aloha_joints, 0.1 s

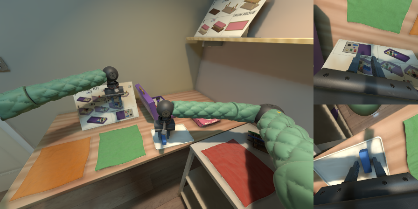R joints 76 46 -83 131 80 -94 84, 564 -118 34, 0 0 -100, 1 100 0, 40. L joints 90 41 -84 101 90 -96 70, 796 164 152, 0 0 -100, -18 98 0, 32. Torso joints 543. Base. Camera 151 -13 542, 83 -13 -54, -15 -99 0
[1.569, 0.722, -1.464, 1.760, 1.576, -1.670, 1.215, 0.29, 1.332, 0.809, -1.453, 2.279, 1.400, -1.635, 1.466, 0.37, 0.543, 0.000, 0.000, 0.000]

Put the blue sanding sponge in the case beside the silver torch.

[1.569, 0.722, -1.464, 1.760, 1.576, -1.670, 1.215, 0.29, 1.330, 0.813, -1.449, 2.280, 1.401, -1.628, 1.463, 0.16, 0.543, 0.000, 0.000, 0.000]
